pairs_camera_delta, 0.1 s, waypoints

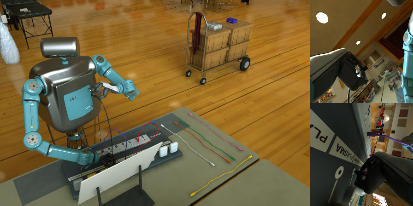R -240 376 1650, 78 60 20, 18 -52 83, 1, tips 18 34 107, 19 55 108, 6 45 62. L -333 -34 1458, -70 67 -25, 34 61 71, 1, tips 17 -35 106, 18 -57 108, 6 -45 62. Base. Camera 1244, 0 -85 -53

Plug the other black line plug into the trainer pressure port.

R: position x=-1 y=+3 z=+0 rotation rx=+0.1 ry=+0.4 rz=-0.6 grip=-1 thumb thumb_x=+2 thumb_y=+14 thumb_z=-7 index index_x=+3 index_y=-14 index_z=-10 middle middle_x=+0 middle_y=+0 middle_z=+0 | L: position x=+0 y=-1 z=-2 rotation rx=+0.7 ry=-0.1 rz=+0.0 grip=-1 thumb thumb_x=+0 thumb_y=-7 thumb_z=-3 index index_x=+2 index_y=+7 index_z=-5 middle middle_x=+0 middle_y=-1 middle_z=+1 | base forward=+0 left=+0 turn_left=+0.0
